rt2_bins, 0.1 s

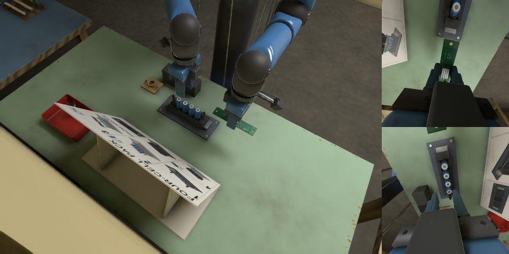R 405 -21 135, 1 0 -100, 98 -18 1, 36. L 449 165 129, 0 0 -100, -98 18 0, 29. Base. Camera 865 187 744, -48 -19 -86, -40 92 2

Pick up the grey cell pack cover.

0 113 117 128 128 128 128 65 125 112 128 128 128 128 254 128 128 128
